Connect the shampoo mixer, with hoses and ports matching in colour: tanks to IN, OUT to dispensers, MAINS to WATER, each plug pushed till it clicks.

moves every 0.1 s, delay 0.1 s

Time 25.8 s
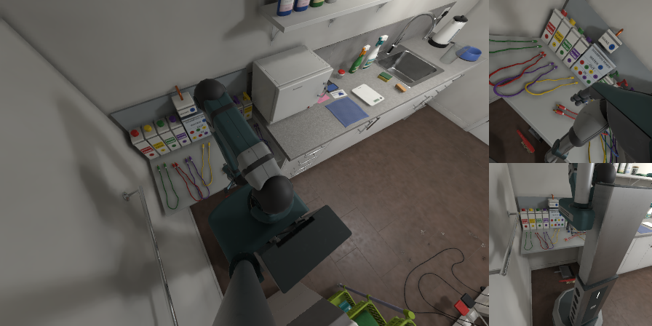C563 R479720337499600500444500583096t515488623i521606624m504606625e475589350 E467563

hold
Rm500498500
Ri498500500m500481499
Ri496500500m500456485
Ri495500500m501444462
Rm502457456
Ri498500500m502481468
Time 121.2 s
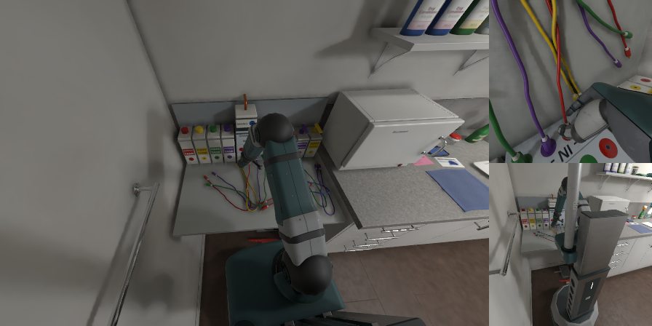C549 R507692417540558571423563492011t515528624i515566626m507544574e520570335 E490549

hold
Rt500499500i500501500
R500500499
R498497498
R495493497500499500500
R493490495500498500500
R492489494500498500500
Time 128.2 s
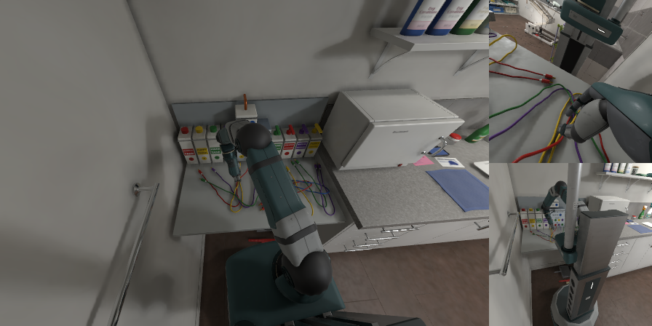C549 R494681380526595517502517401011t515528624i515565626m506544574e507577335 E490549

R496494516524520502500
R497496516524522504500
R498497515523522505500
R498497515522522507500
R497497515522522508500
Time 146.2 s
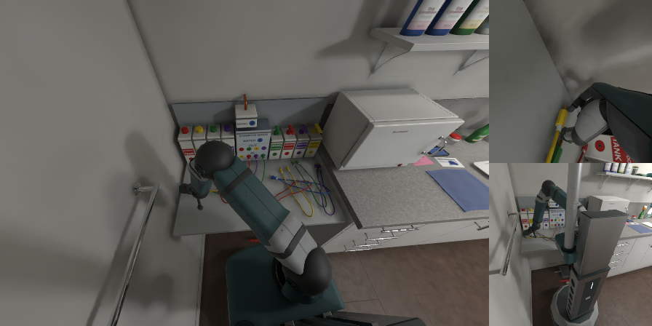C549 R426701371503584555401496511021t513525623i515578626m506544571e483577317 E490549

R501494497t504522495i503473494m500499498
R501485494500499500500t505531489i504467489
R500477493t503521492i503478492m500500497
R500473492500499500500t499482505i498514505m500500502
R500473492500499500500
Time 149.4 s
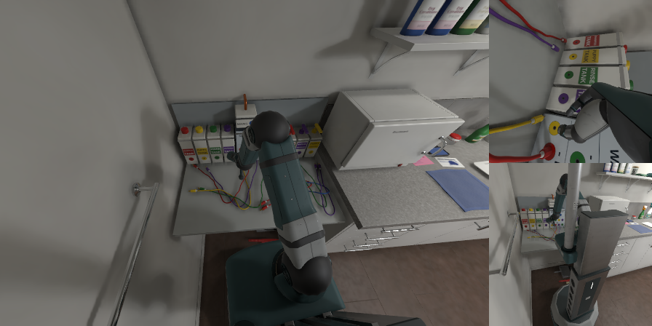C549 R491682416531572562412496548011t515528624i515566626m506544574e516566331 E490549

R503501501501501500500
R501500500
R501500500500500500500
R500500500
hold
hold
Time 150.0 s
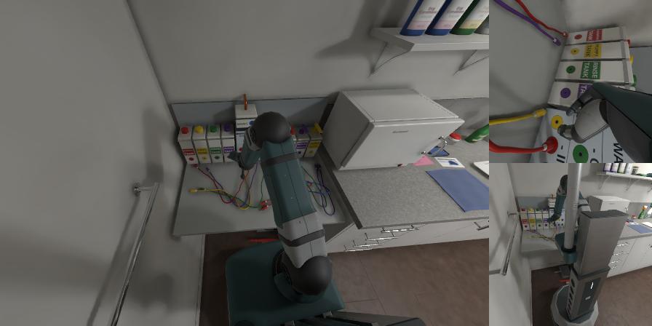C549 R494683417532572562413497549011t515528624i515566626m506544574e517567332 E490549

Rt500492500i500508500
R500502500
R500505500502499499500
R499509501504498498500
R499513501505497497500
R499517502506497497500
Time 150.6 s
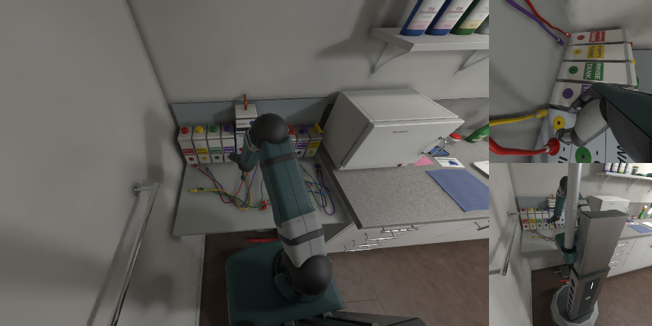C549 R493686417532569565412496547023t515520624i515574626m506544574e517569333 E490549

R499520502505498498500
R499523502503498499500
R499525502501499499500
R499525501
R499519501
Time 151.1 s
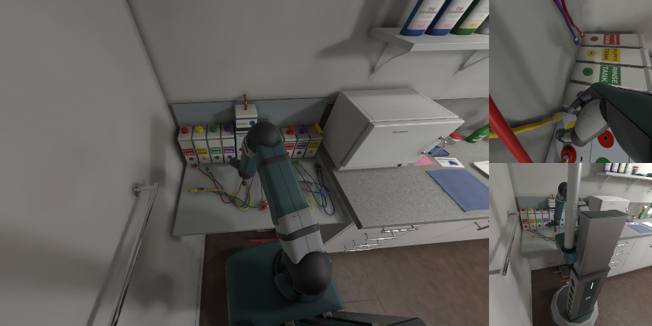C549 R493697419532564570410497544023t515520624i515574626m506544574e515579339 E490549

R500512500
R500506499
hold
hold
Rt503505501i500493500
Rt502512501i500487500
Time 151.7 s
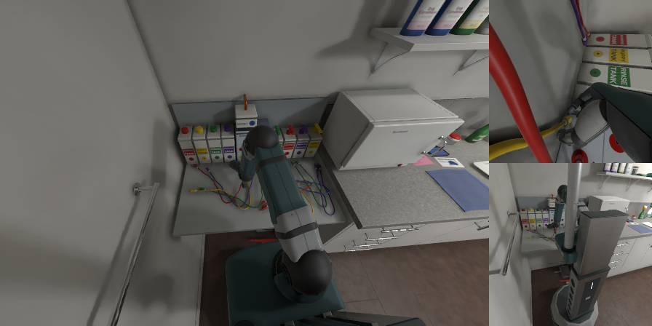C549 R493701419532564570410497544023t513521624i515574626m506544574e514583341 E490549

Ri500487500
Rt503505499i501495499
Rt503507498i501493498m500500498
Rt503510496i502490496m500500497
Rt502507498i501492498m500500498
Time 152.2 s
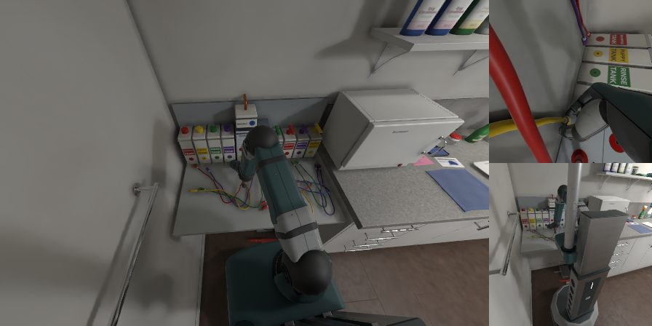C549 R493701419532564570410496544009t513529624i515564625m506544574e514583341 E490549

Rt500501500i500499500m500500501
Rt502498501i500501500m500500502
Rt502503500i501497499m500500501
R500502500t502508498i501492498m500500497
Rt503510497i502490497
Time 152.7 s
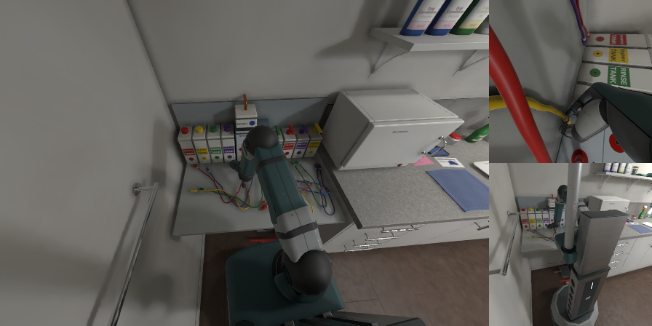C549 R493701419532564570410496544007t513531624i515562625m506544573e514583341 E490549

Rt503510497m500500497
R500501500497501501500i502490497m500500497
R501501500494503503500m500500497
R501501501492504504500m500500497
R501501501491505505500
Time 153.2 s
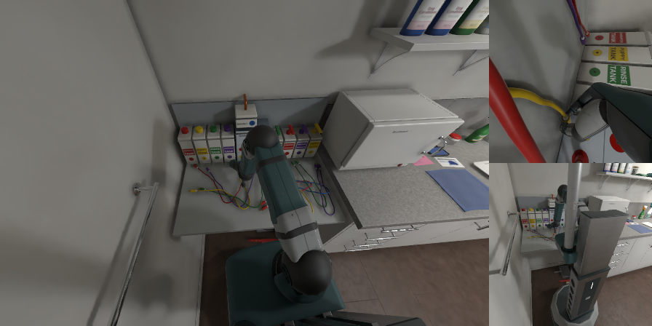C549 R493701419532567567411496546004t514533623i516561625m507544569e514583341 E490549

R501501501491505505500t502508498m500500497
R501501500493504504500
R501502500495503502500
Rm500501498
hold
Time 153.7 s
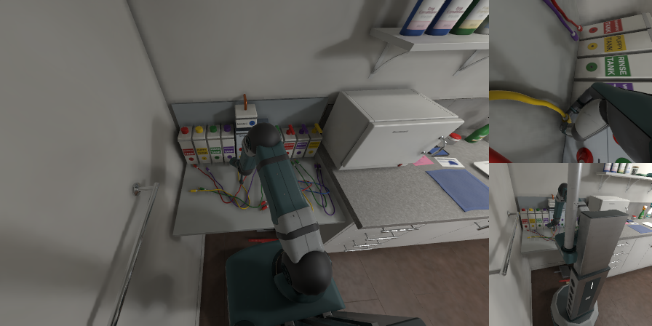C549 R493701419531576556415496553004t514533623i516561625m507544565e515580340 E490549

hold
hold
Rt503516495i503483494
Rt504525490i505474488
Rt504526489i505472487
hold
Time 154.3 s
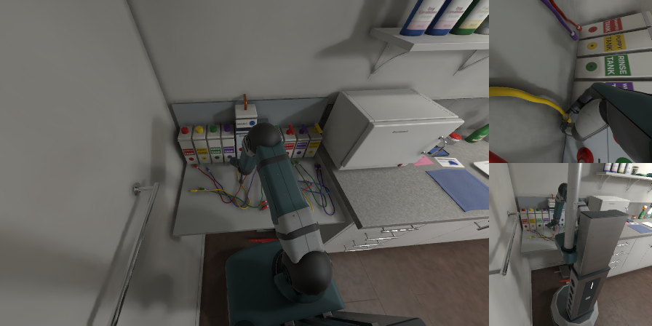C549 R493701419531577556415496553002t514535623i516561625m507545563e515580340 E490549

R501501499m500500499
R501499499
R501492496
R501484492500499499500t503522491i504475489
R502477484501496496500t502515495i503482493
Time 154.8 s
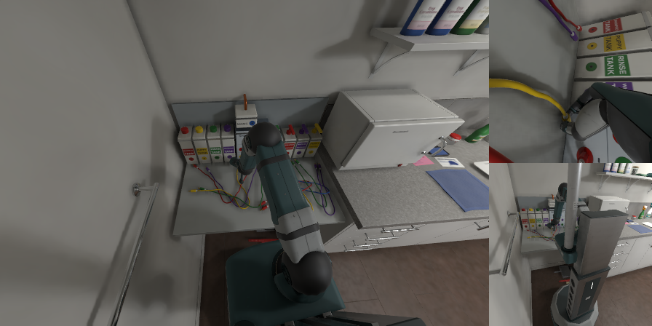C550 R493700418532577556415496553002t514535623i516560625m507545563e515579339 E490549

R504474478501493492500t502508498i501487496m500501499
R504477478501491489500
R504483482501490488500t502511497i501486495
R504488488502490488500t500511497i501488496m500500501
R504491494502490488500i502488496
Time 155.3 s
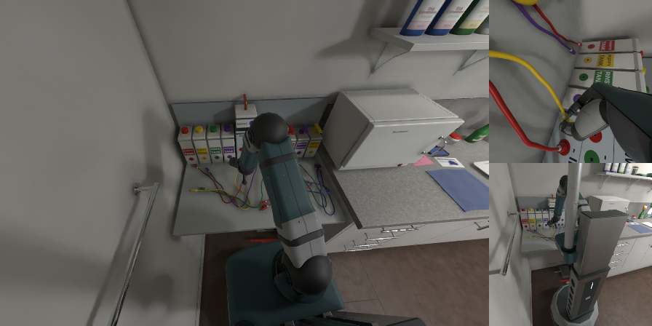C549 R494688409535571562410508542004t516534624i516560625m507546562e516567332 E490549

R503495501502490488500
R502499507501491488500
R502506515501492489500
R501512521501493491500
R500516519501496494500
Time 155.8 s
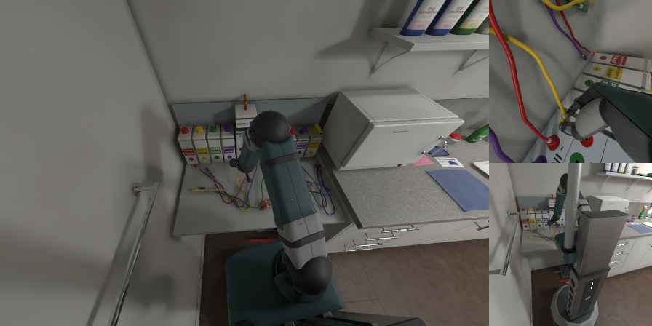C549 R496686411538561570407526527003t516534624i516560625m507545563e517566331 E490549

R499516514t499512496i502486495
R500510507t499511497i502488496
R500503502
hold
Rt500511496
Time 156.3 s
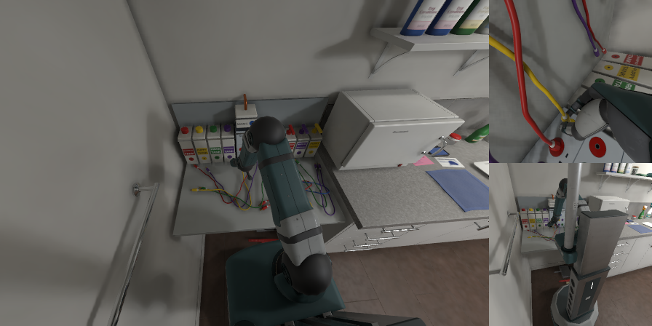C549 R496692417538558572408531524004t515534624i516560625m507546563e516572335 E490549

hold
hold
hold
R500500500500499499500
hold
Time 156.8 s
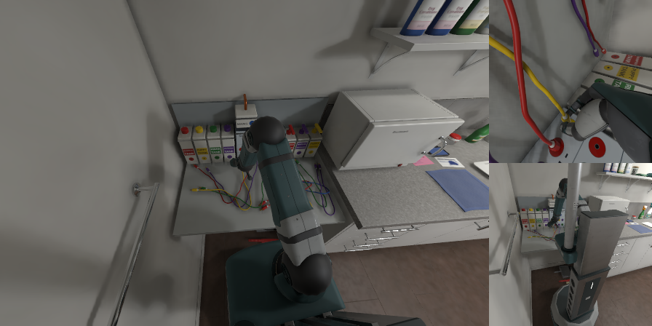C549 R496692417538558572408531524004t514534623i516560625m507546563e516572335 E490549

R500500501499498498500
R500499501499498497500
R500499501499498497500
R500499500499498498500
R500499501499498498500
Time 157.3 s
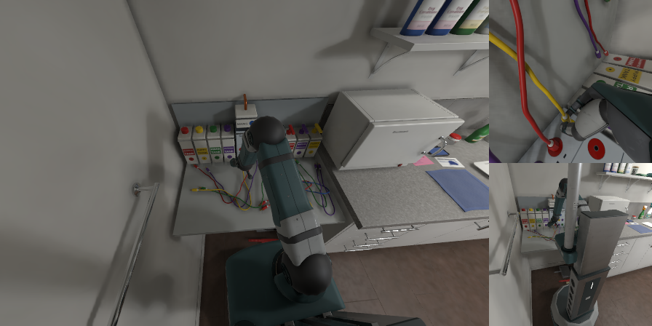C549 R496692418538557572409535521004t514534623i516560625m507546563e516572335 E490549

R500499501499498498500
R500500501499499498500
R500500501499499499500
hold
R500500502
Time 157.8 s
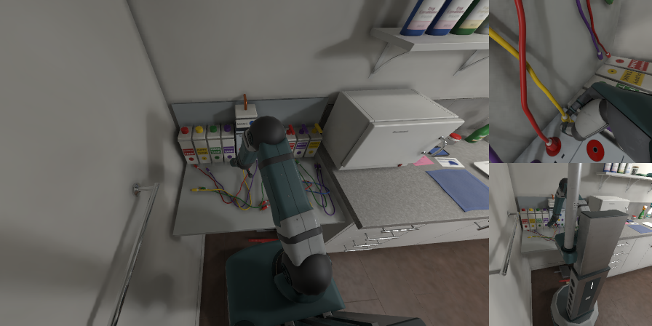C549 R496692418538557572409538518004t514534623i516560625m507546563e516572335 E490549

R500500503
R500501504500500500500
R500500504
R500500504
R500499504t501511497i502486496
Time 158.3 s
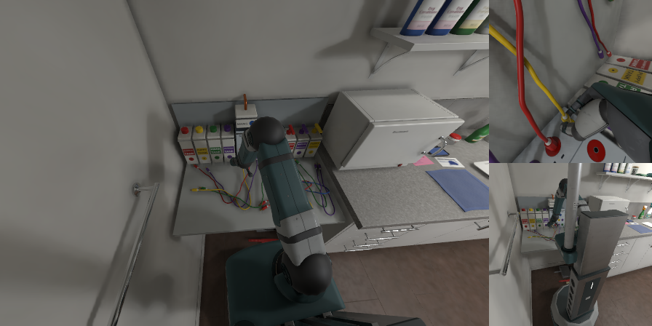C549 R495692420539557572409538518003t514534623i516560625m507546563e516573336 E490549

hold
Rt502513496i501485495
Rt503517494i502483493
R500500501t503520493i503481492
Rt504523491i504478490
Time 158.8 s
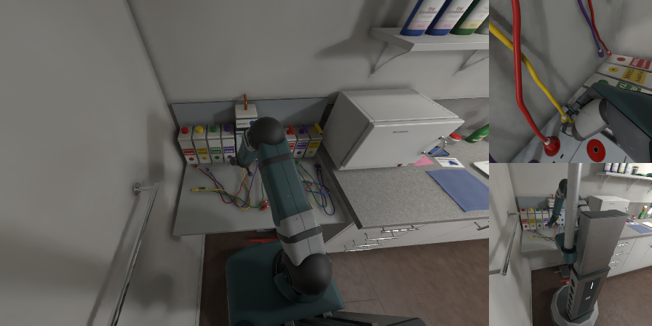C549 R495692420539557572409539518003t513534624i516559625m507546563e516573336 E490549

Rt504526489i504476488
Rt503519493i501482492
Rt503511497i500489496m500500499
Rt504514495i502485494
Rt504517494i502483493
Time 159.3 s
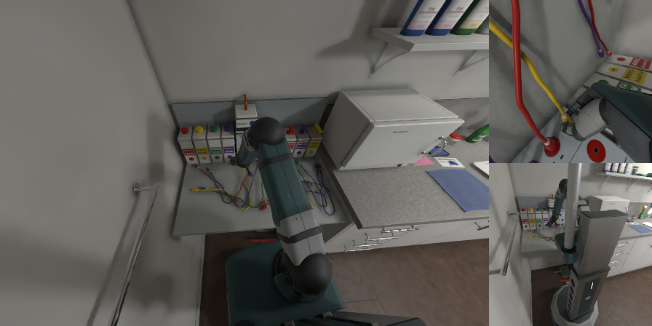C549 R495692420539557572409538518003t513534624i517559625m507546563e516573336 E490549

Rt504520493i503480492
Rt504523491i504477490m500500501
R501499501t504525490i504476489
Rt505528488i504473487
Rt504522491i501479490
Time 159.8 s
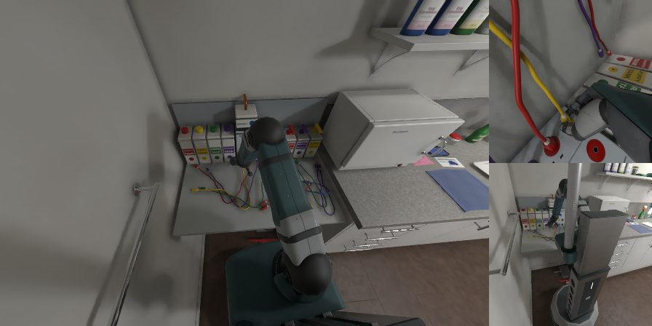C549 R495692421539557572409538518002t514535623i519559625m507546563e516573336 E490549

Rt505520492i502480491
Rt506524491i504478490
Rt505520492i501480491
Rt506523491i505477490
Rt505526489i505475488
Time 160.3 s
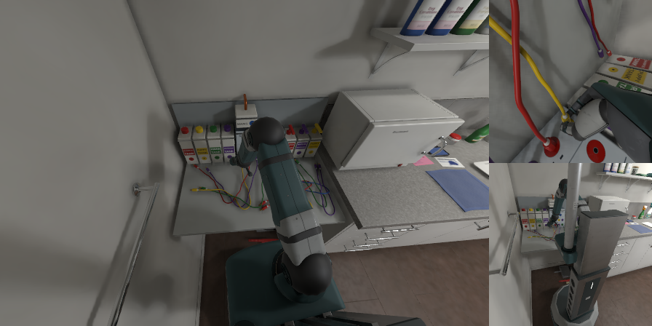C549 R495692420539557572409538518003t514534623i516559625m507546563e516573336 E490549

Rt505528488i505473487
hold
hold
hold
hold
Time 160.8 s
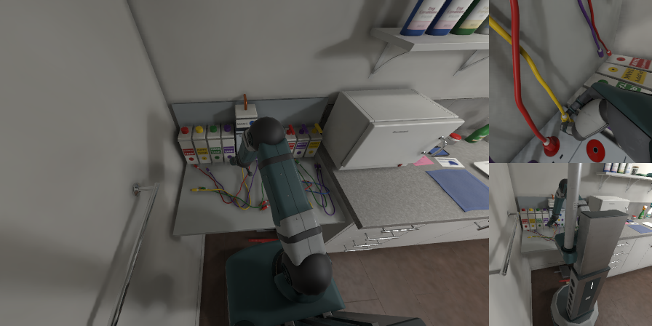C549 R495692421539557572409538518002t513535623i518559625m507546563e516573336 E490549

hold
hold
hold
Rt508527488
R501499501t509532484i505469483
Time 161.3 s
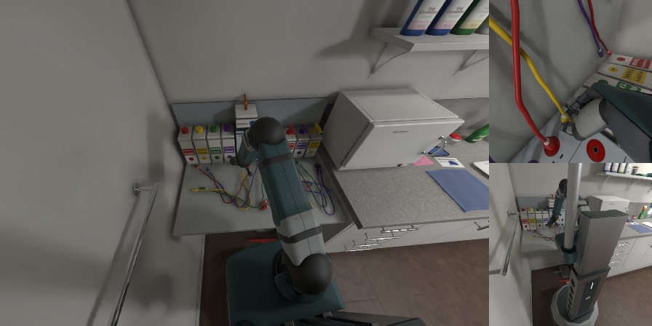C549 R495692421539557572409538518002t513535623i518559625m507546563e516573336 E490549

R502498501t509533483i505468482
R502498503
R502498506
R503498508501501500500
R503498509
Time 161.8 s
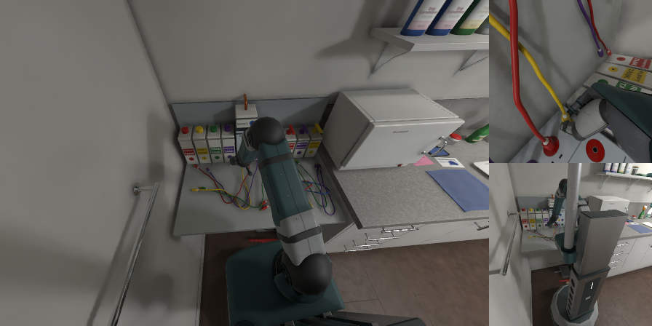C549 R495692421539557572410539518002t514535623i516559625m507546563e516573336 E490549

R503497509
R504497511
R504497512501501500500
R504497512
R505496511t506534483
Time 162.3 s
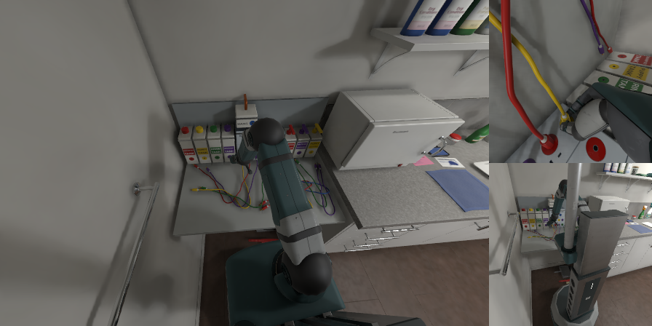C549 R495692424539557572410539518002t514535623i517558624m507546563e516574337 E490549

R505496510
R503497505
R501499501
R501499500
R502498501501500500500
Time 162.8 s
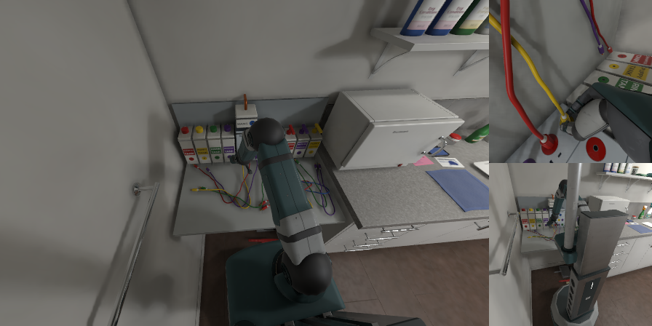C549 R495692423539558572410539518002t513534623i517558624m507546563e516574337 E490549

hold
hold
R502498502
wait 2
R501499500t504518493i503483493
R501500499t500501500i500499500
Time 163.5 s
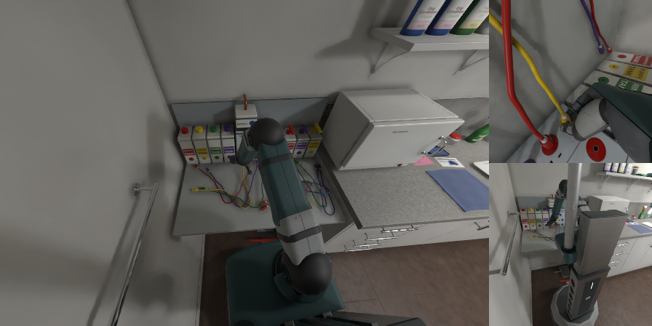C549 R495692423539557572410539518002t512534623i517558624m507546563e516574337 E490549

Rt500498500i499502500
R500499498t500496500i499504500
R494494493500500502500i499504500
R487489486499502505500t500497500i500503500
R481487481497508512500i499500500
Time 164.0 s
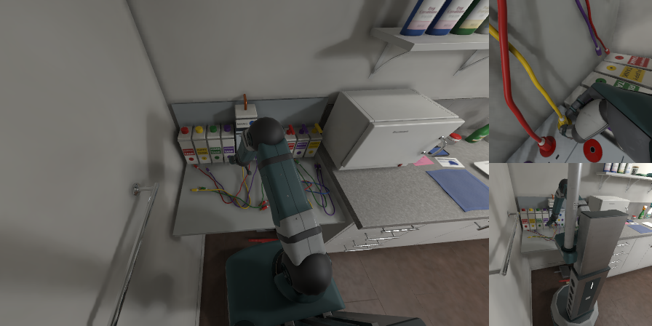C549 R493690421538558572409537518009t512530624i517562625m507546563e515573336 E490549

R478487479495515520500t501497500i500501500m500499504
R478489482493519525500t502498500i499502500m500499506
R480492486493520525500i499503501m500499504
R482494489492520525500t502500501m500498505
R483494490492521526500m499499504
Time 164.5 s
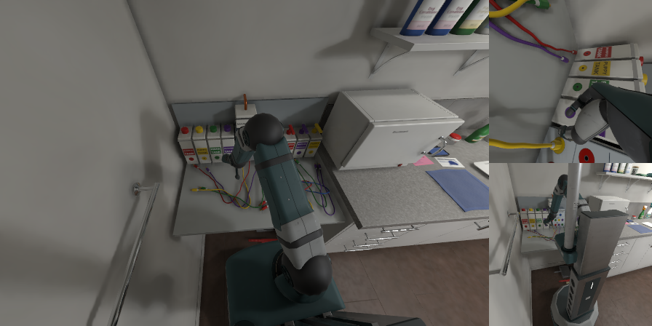C549 R482685411529580553411502546013t514527624i515566625m507544568e512566330 E490549

R484494492492521526500m499499504
R485496494492520526500
R486497496492520526500m500500502
R486498496492520526500m500500502
R486498497491519526500m500501502
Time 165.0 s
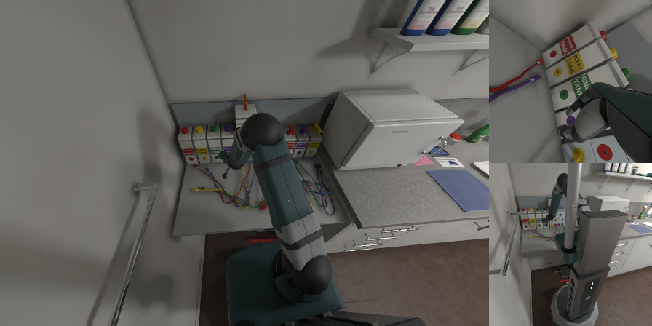C549 R474684408507594535436477573012t515527625i515566626m506543572e511565328 E490549

R487499498491519526500
R487499500491519526500
R488500501491519526500
R487500502491519527500
R487501502491518527500
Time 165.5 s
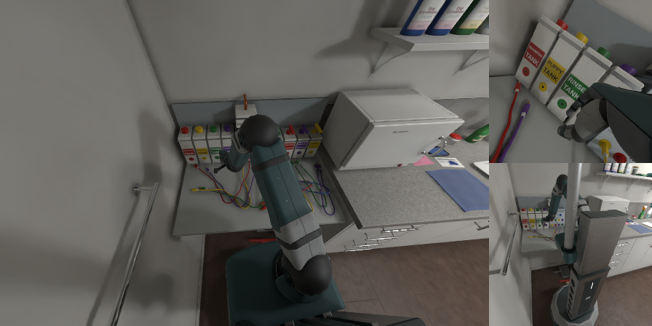C549 R466683407472593522478471593012t515527625i515566626m506543574e510567329 E490549

R487503503491518527500
R486503505490517527500
R485504507490517527500
R485506509491515525500
R487508509493511518500
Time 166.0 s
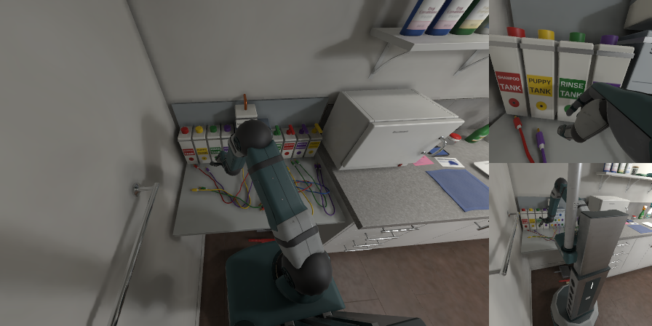C549 R456685409435573522521490597012t515527625i515566626m506543574e506574333 E490549

R490507508496506511500
R495504505
R498502501500501502500
R500500500
R501500500500500500500
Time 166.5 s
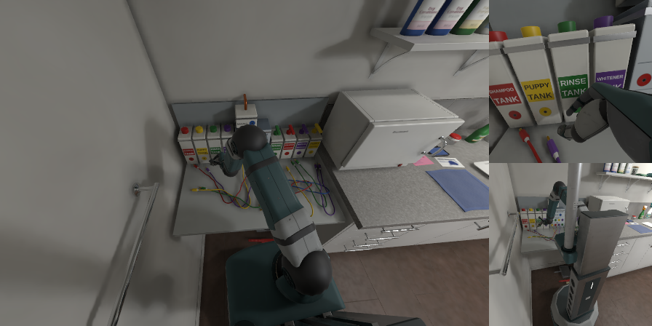C549 R453687412429567523528497596012t515527625i515566626m506543574e504578334 E490549

hold
R500499500
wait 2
R500501500t500496500i500504500
R499501499
R496503498500499500500
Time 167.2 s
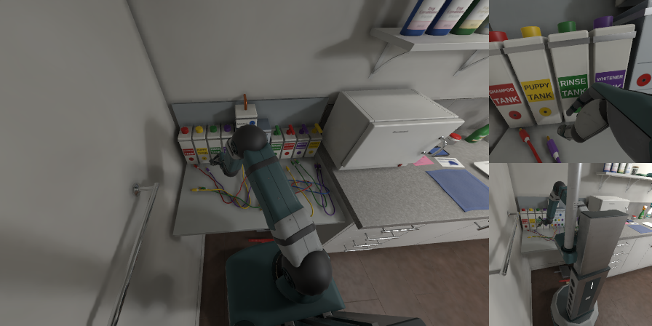C549 R453686412429567523528497596013t515527625i515567626m506543574e504578334 E490549

R492506496500498500500
R490510494500498500500
R488513493500498500500
R488516493500498500500
R488518494500498500500
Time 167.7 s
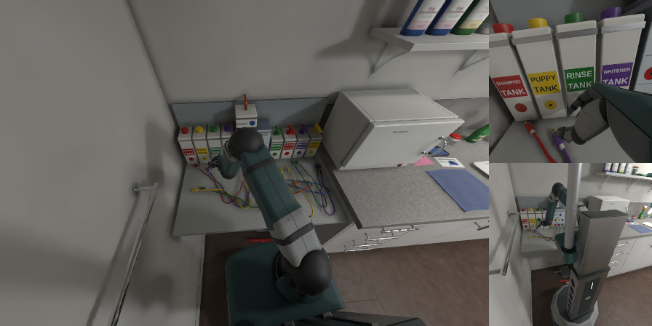C549 R448691409428567520524497597018t515523625i515570626m506544574e501582335 E490549

R489521494500498500500
R492522495500498500500
R495517498
R498512499
hold
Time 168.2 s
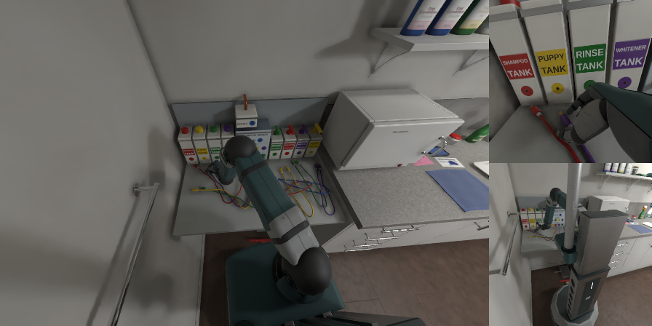C549 R444700407428567518522497598018t516523625i515570626m506544574e498589336 E490549

hold
Rt497506500i500494500
hold
hold
Rt497506500i500493500
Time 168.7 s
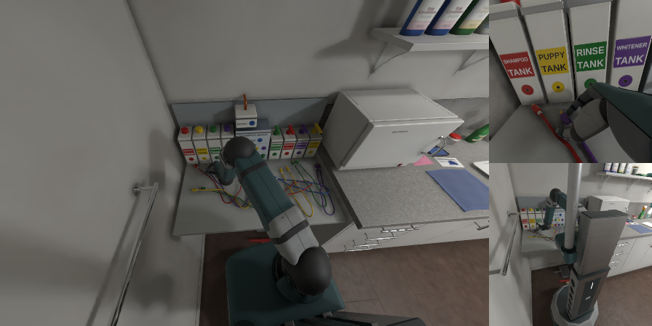C549 R444701407428566518522496598013t518527625i516568626m506544574e497590337 E490549

Rt497501499i500497499
Rt498513496i501485496m500500499
Rt499524491i503475490m500500497
Rt501530487i505471487
Rt500513496i502487496m500500499
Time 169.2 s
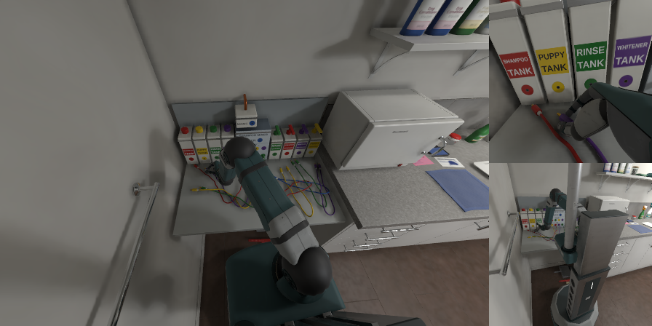C549 R444701407428566519522496598003t518534623i516560625m506544573e497590336 E490549

Rt500496501i500503501m500500502
Rt497506498i501493498m500500501
Rt499519493i503483493m500500498
Rt500529488i504474488m500500497
Ri505474488m500500497
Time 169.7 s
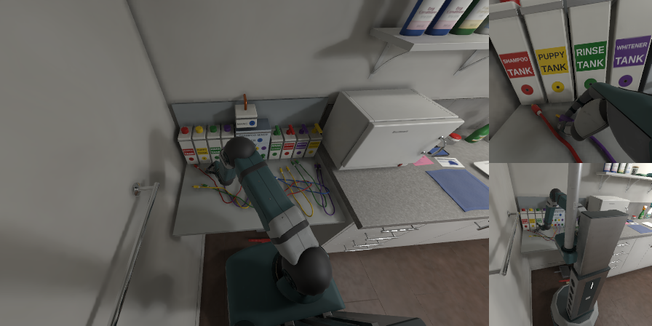C549 R444701407428566519522496598002t518534624i516559624m506544571e497590337 E490549

Rm500500497
Rt500527488m500500497
Rm500500497
hold
Rm500500497
hold
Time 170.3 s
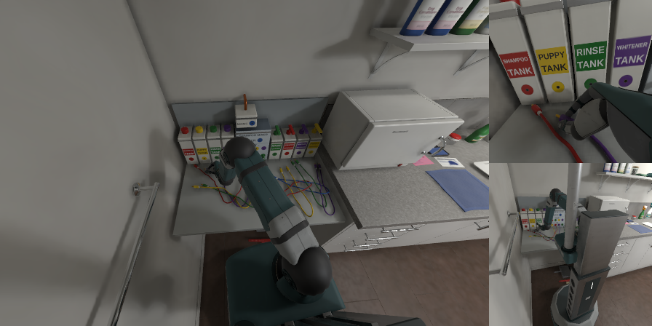C549 R444701407428566519522496598001t518535623i516559624m506544566e497590337 E490549

hold
R501502500m500501498
R501500500
R504492500499501500500
R508483501497503502500
R516475502493509508500t500520492i504480492m500500499
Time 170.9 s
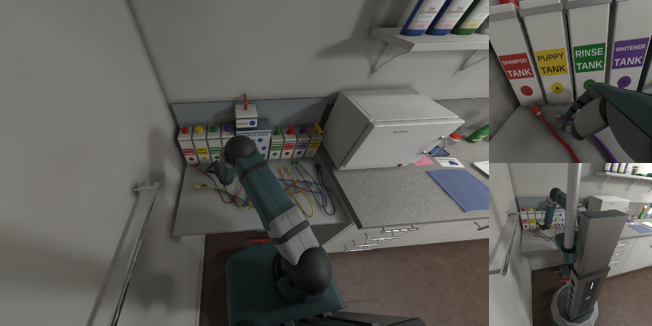C549 R445699407428567519523497597002t518535623i516559624m506545563e498589336 E490549

R523474503488515514500t499513496i502487496
R527479503486519518500t500510496i502489496
R526485503485520519500t501510497i500488496
R526489503485520519500t502513495i502485494
R525491503485520519500t502512496i502487495
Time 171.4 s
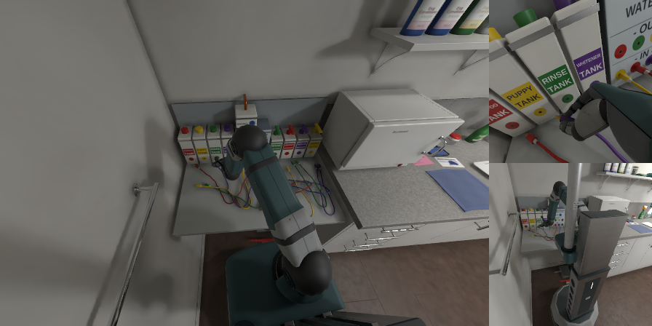C549 R456688408418550528546528584003t516534623i516560625m506545562e504578334 E490549

R525494503486521519500t502511497i501489496
R525496503486521519500t503513496i502487496
R525499504486521519500t502511496i501489496
R525501504487521518500t502513496i502487496
R525505506487521518500t503516495i503484494
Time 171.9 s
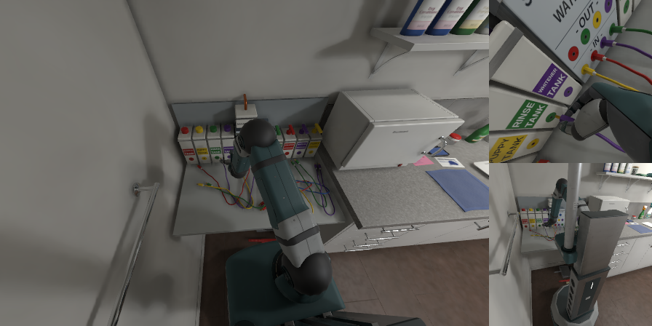C549 R469685411418532549556564553002t516535623i516560625m506545562e510573333 E490549

R524510507488521516500t503514496i503485495
R518515508492515511500t502510497i501488496
R511517508497508505500i501488496
R506512505
R503505502500501500500t502511496
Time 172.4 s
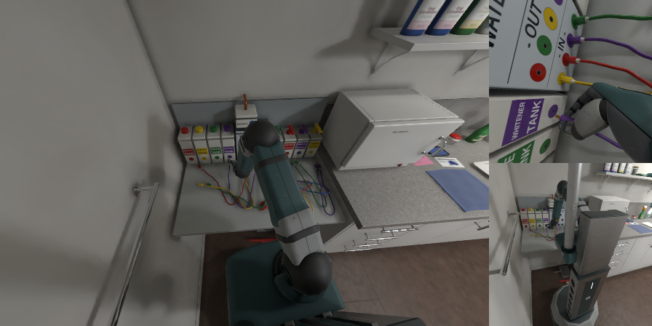C550 R478691415427524565552580529003t517535624i516560625m506545562e512577337 E490549

hold
R500500500t500512496i502487495
hold
hold
hold
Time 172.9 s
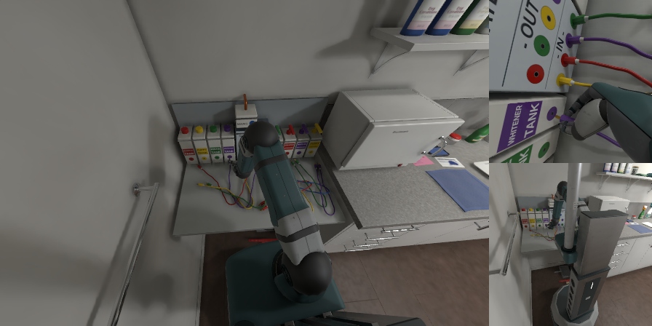C549 R478692415428524565552581528002t515535623i516560625m506545562e512577337 E490549

R500499500499500500500
hold
R500499501498501500500
R500499501497501500500
R500498501496501500500
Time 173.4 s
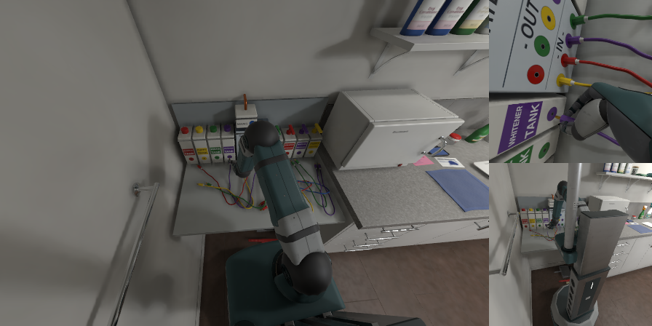C549 R478691416428525565552581526002t515535623i516560625m506545562e513577337 E490549

R500497501496501500500
R500497502496501500500
R500497503496501500500
R500498503496501500500
R500499502497501500500
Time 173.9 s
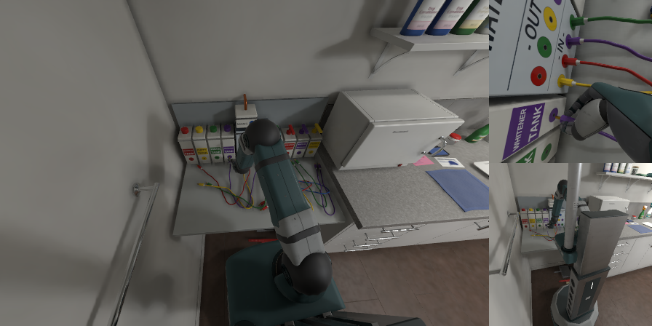C549 R478690417430530564553583519002t515535623i516560625m506545562e513575336 E490549

hold
R500500501499500500500
R499501502
R498502504
R498502504
